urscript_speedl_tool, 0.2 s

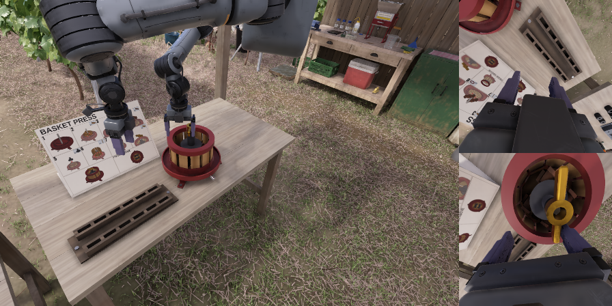R -160 595 839, 0 100 0, 100 0 10, 94. L -323 537 658, 0 100 0, -12 0 -99, 62. Base. Camera 1610, 5 63 77, 100 -8 0

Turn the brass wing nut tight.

speedl(in_tool([0.017, -0.145, 0.001, -0.03, 0.00, -0.43]), a=5) # right
rq_move(0) # right
speedl(in_tool([0.000, 0.000, 0.000, 0.00, 0.00, 0.00]), a=5) # left
rq_move(87) # left
set_base([0.000, 0.000, 0.00])
